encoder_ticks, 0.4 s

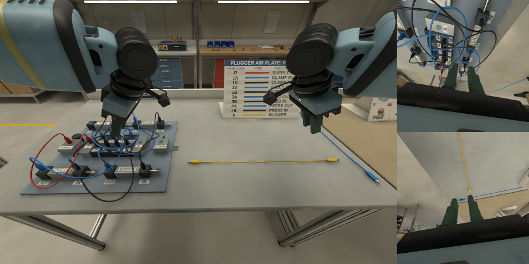R joints 151 42 -109 101 95 -113 -39, 502 -324 198, 0 -50 -87, 100 0 -1, 23. L joints 152 26 -112 97 104 -108 -29, 504 217 194, 0 50 -87, -100 1 0, 23. Torso joints 367. Base. Head -1 41. Camera 213 -2 427, 76 -1 -65, -1 -100 0
3766,2530,806,3201,3126,768,1608,23,3783,2346,776,3147,3235,820,1718,23,367,0,0,2048,2039,2512

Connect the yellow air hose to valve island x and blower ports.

3766,2529,806,3200,3126,768,1608,23,3782,2346,776,3146,3235,820,1717,23,367,3,-69,2046,2039,2512
